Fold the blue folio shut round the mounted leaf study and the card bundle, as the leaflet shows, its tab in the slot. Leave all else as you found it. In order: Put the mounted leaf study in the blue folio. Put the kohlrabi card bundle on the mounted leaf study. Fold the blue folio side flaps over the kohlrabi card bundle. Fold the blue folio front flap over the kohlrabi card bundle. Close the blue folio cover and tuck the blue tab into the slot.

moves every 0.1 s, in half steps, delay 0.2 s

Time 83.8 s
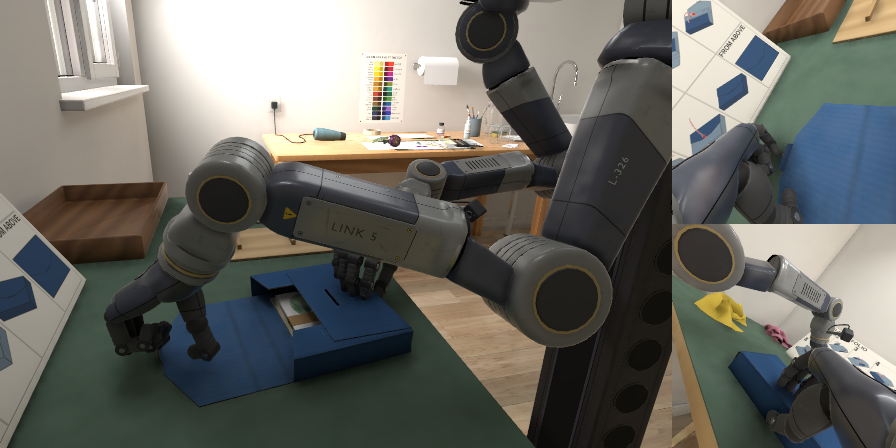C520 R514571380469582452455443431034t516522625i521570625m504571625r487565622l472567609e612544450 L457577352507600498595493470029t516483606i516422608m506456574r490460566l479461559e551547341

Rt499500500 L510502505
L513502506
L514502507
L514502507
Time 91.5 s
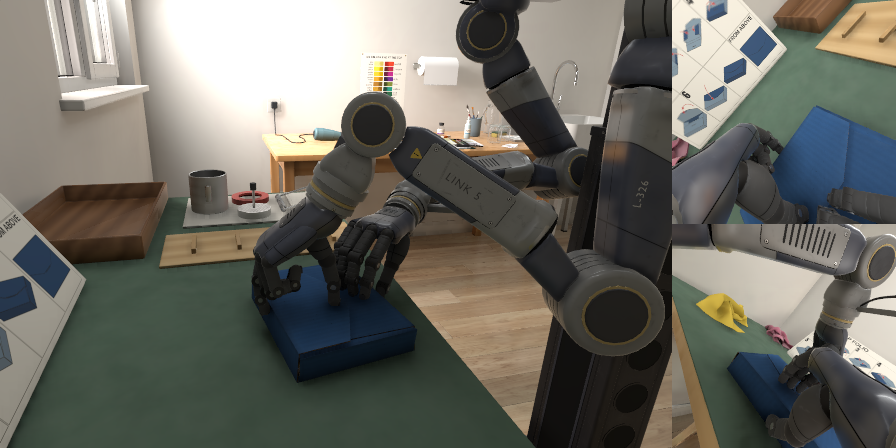C520 R515570380469582452456443431044t515517624i521576625m504577625r487577622l472579609e612544450 L491568369513599500599487504049t516498625i515412626m506456573r490460565l479461559e572556350

Lt500493499i501512499m500500497r500500497
Lt500498499i501509499m500500497l500500498
Rt499502501 L507504503501500497500t500501500i500505500m500500499l501500500
L507502503501500490500t500509501i500497500m500501503r500500502l500500502
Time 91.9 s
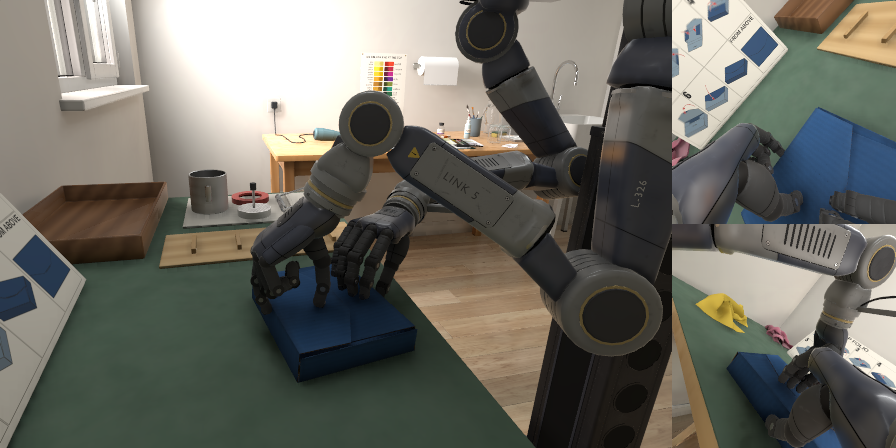C520 R515570380469582452456443431045t515517624i521576625m504577625r487577622l472579609e612544450 L490568369513599500599487504032t516483624i515417626m506456569r490460561l479460555e572556350

Rt498503500 L504500502500502488500t500516501i500491500m500500506r500500504l500502503
L503498501501502490500t499518500i500491499m500500506
Rt498503500 L501498502500500493500t499514499i500492499l500501502
Lt500509498r500500502
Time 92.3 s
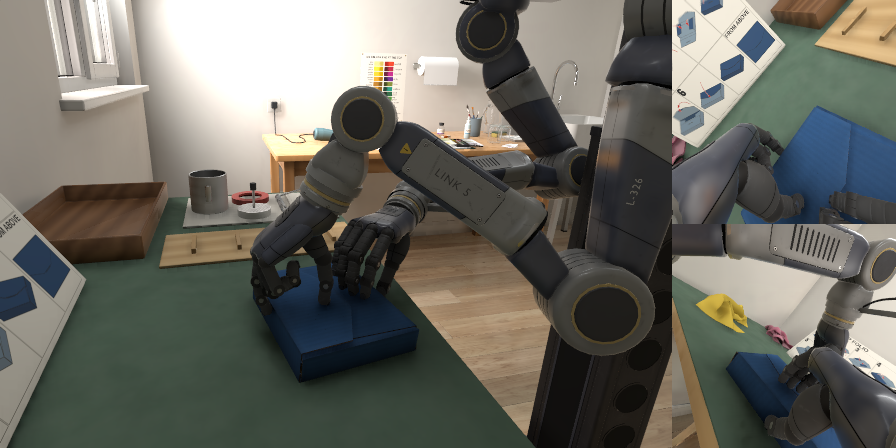C520 R515570380469582452456443431045t516517625i521576625m504577625r487577622l472579609e612544450 L491568369519598501598481504041t516490625i515412626m506457571r490460562l479461556e568555349

Rt499502500 Lt500506499i500499500
L502498499i500501500l500499501
Lt500501500r500499501
Lt500499500l500499501
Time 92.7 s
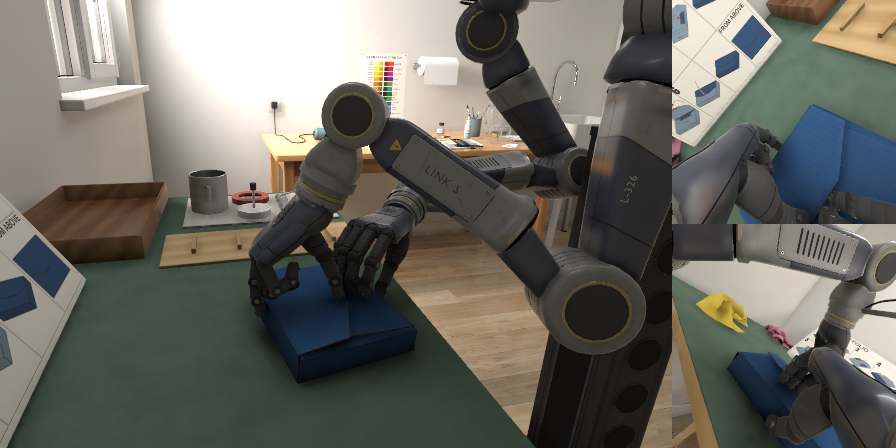C520 R515570380469582452456443431044t515518625i521576625m504577625r487577622l472579609e612544450 L491568369522598501597478504058t515504624i515404625m506456574r490460565l479462558e566554348

Rt499501499 Lt500498500
L500500500499500503500t500497500
L499502498499500506500t500497501
Rt500501500 L499504498500500507500t500496501i500501501
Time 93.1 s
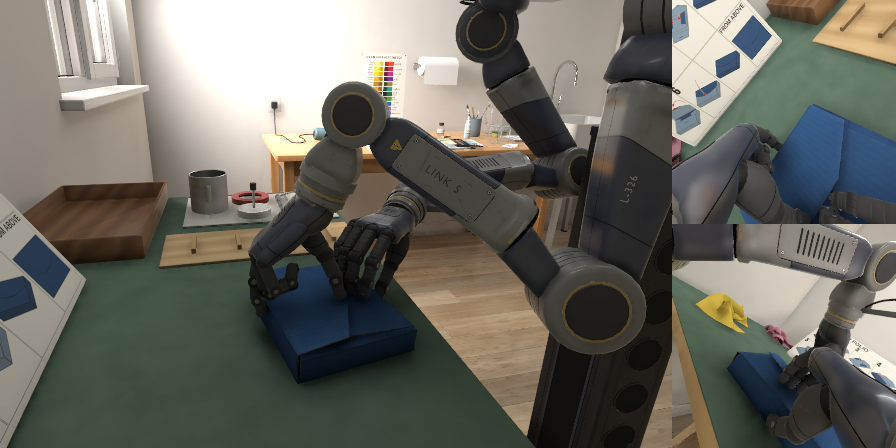C520 R515570380469582452456443431043t514518625i521576625m504577625r487577622l472579609e612544450 L491568369522598501597478504060t515505624i515405625m506456574r490460566l478461559e566554348

L499504498500500507500
L500504500500500507500t500495501i500501500
Rt501500500 L500502500499500510500t500495501
L503502501499500510500t500492501i500504501m500500499
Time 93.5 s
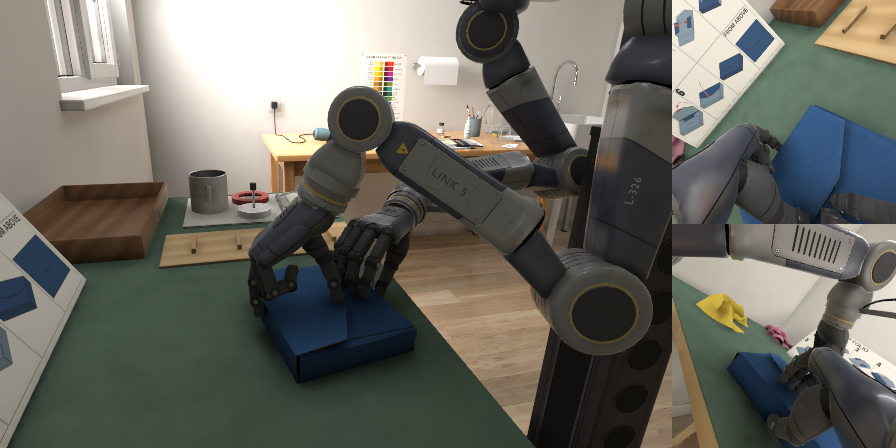C520 R515570380469582452456443431043t514518624i521576625m504577625r487577622l472579609e612544450 L490568369518598500598482504058t515504624i515405626m506456574r490460566l478461559e569555349

L504504502499500510500t501483501i501514501m500500497r500500497l501500498
Rt500499500 Lt501478501i501519501
L503504501m500500497r500500497l501499497
Lt501487500i501512500m500500497r500500497
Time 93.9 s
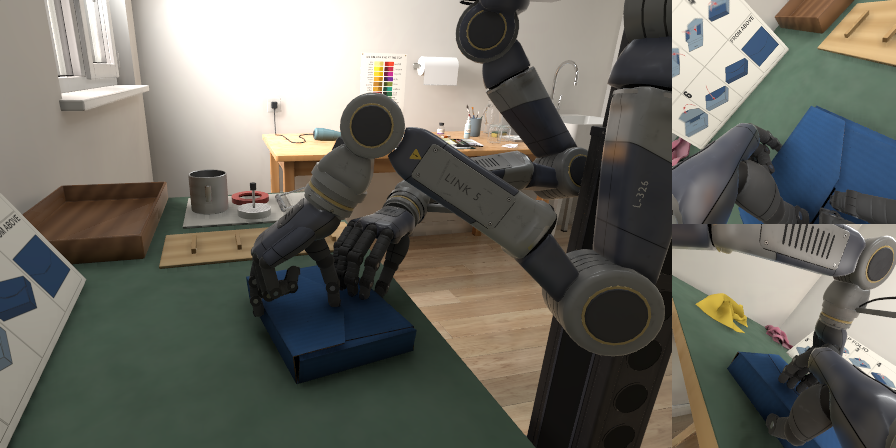C520 R515570380469582452456443431043t515518624i521576625m504577625r487577622l472579609e611544450 L490568369511599500599489505055t515501624i515408626m506456573r490459566l479461559e573556350

Lt500495500i500507500m500500497l500500498
Lt500497500i500505500m500500497l500500498
L504502502502502499500t500499500i500503500m500500499l500500499
L503500501501502494500t500504500i500498500m500500503r500500502l500500502
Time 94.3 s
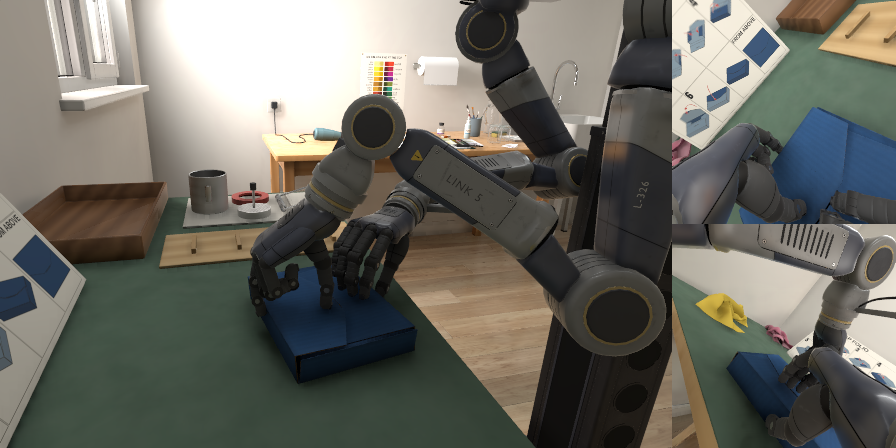C520 R514570380469582452456443431044t515518624i521576625m504577625r487577622l472579609e612544450 L489568369511599500599489505044t515493625i515412626m506456569r490459562l479460556e573556350

Rt499500500 L502500499501500490500t500509499i500494499m500500506r499499504l500502503
L501498502500500488500t499510499i500493499
L501498502500500493500t499509499m500500503r500500502l500500502
L501498502501500497500t500506499r500501501l500500501
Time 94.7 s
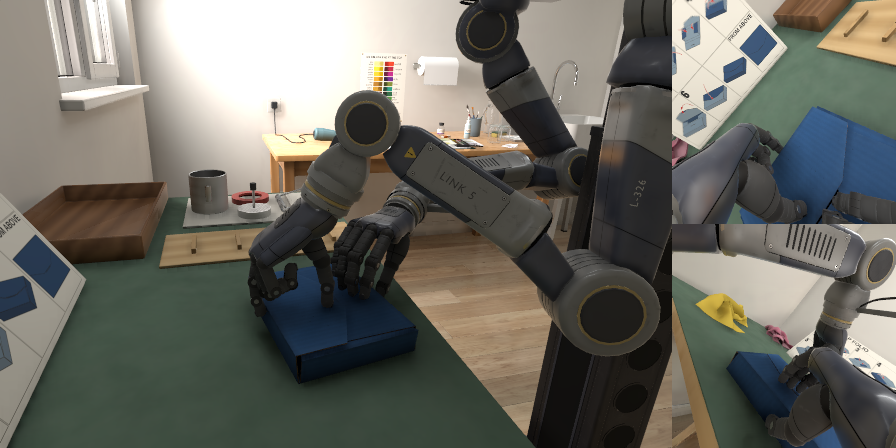C520 R515570380469582452456443431044t515517624i521576625m504577625r487577622l472579609e612544450 L490568368516599501599484504048t516496625i515409626m506456571r490460563l479461557e570555349

Lt500504499r500501501l500499501
hold
hold
Ll501500501
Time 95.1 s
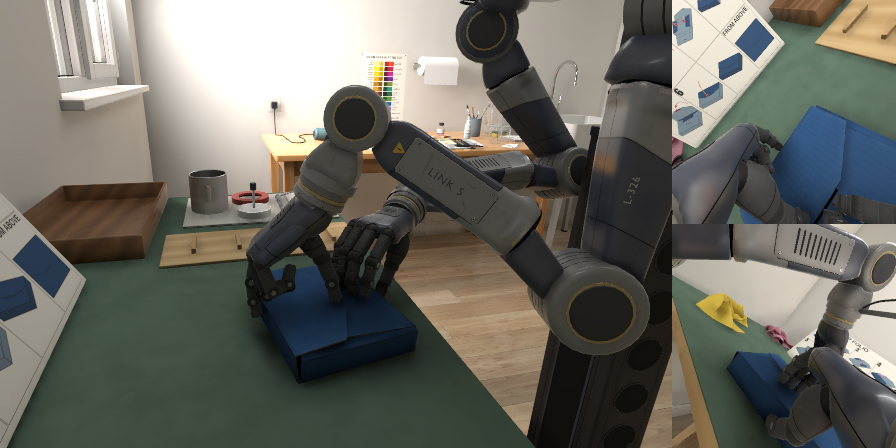C520 R515570380469582452456443431044t515517624i521576625m504577625r487577622l472579609e612544450 L490568369519598501598481504060t515505624i515404625m506456574r490460566l478461559e567555349

Lt500499500
hold
R501500502497500502500t498501500 L505500504500502500500t501498501
R501500502493500504500 L507498507499506498500
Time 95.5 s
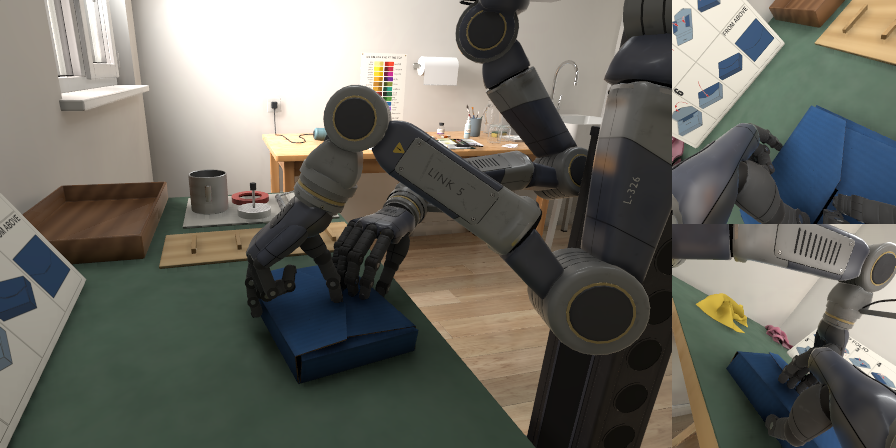C520 R515570380469582452456443431044t515517624i521576625m504577625r487577622l472579609e612544450 L490568369519598501598481504060t515505624i515404625m506456574r490460566l479461560e567555349

R501498502492500505500 L508498509501508497500t501498501
R499498503493500504500 L508498509501508497500
R499500503495500503500 L507500507499506498500i501501501
L507500507500504500500i501502501
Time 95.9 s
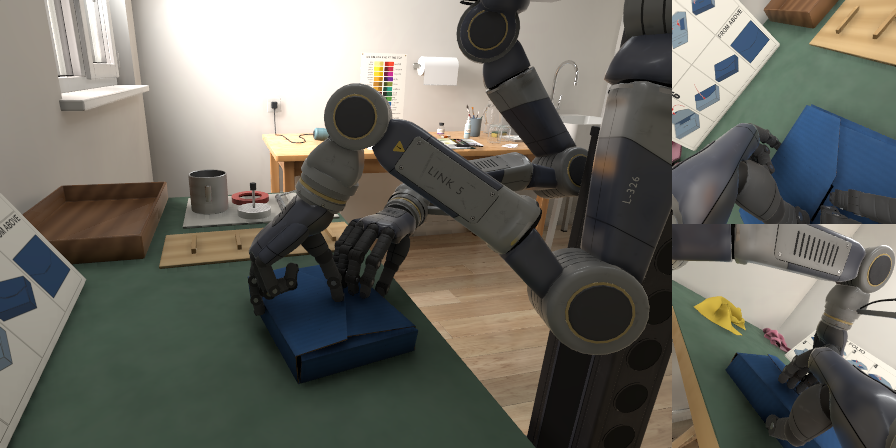C520 R515570380467579449457439433045t515517624i521576625m504577625r487577622l472579609e612544451 L491568370521598500598479501059t515504624i514403625m506456574r490460566l479461560e567554349

R500500500 Lt500499500
Rt499502500 L504500502500502500500i501504501
Lt500497501i501506502
Lt500492501i501511502m500500498r500499498l500500498
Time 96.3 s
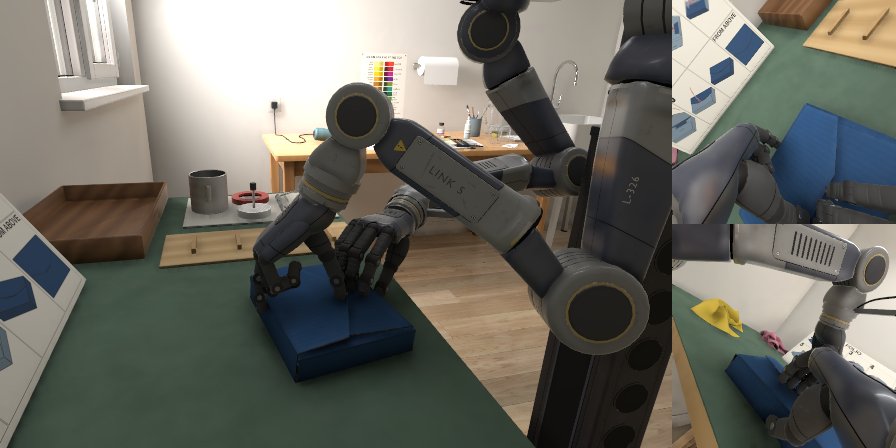C520 R514570380466578447458437435045t515517624i521576625m504577625r487577622l472579609e612544452 L492568371521598499598479498059t515503625i514401625m506456574r490460566l479461560e567554349

Lt500487501i501517502m500500497r500500497
L501500502501500494500t500481501i502523502m500500497l501500497
L501498502501500490500t500483500i502524501m500500497r500500497
Rt498503500 L502496503500502488500t500494500i502515501m500500497r500500497l501499497
